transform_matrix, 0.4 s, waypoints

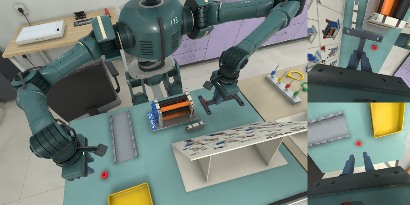R 483 -384 154, 0 0 -100, 100 -7 0, 27. L 388 152 136, 0 -1 -100, -100 7 0, 13. Base. Camera 690 -193 661, -59 14 -80, 32 95 -7
right matrix: 0.065 0.998 -0.005 0.483 0.998 -0.065 -0.004 -0.384 -0.005 -0.004 -1.000 0.154; gripper: 0.027
left matrix: -0.073 -0.997 0.002 0.388 -0.997 0.073 -0.008 0.152 0.007 -0.003 -1.000 0.136; gripper: 0.013
base: 0.000 0.000 0.000

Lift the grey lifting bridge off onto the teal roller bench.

right matrix: 0.065 0.998 -0.005 0.483 0.998 -0.065 -0.005 -0.384 -0.005 -0.004 -1.000 0.154
left matrix: -0.073 -0.997 0.005 0.403 -0.997 0.073 -0.003 0.195 0.003 -0.006 -1.000 0.055; gripper: 0.010
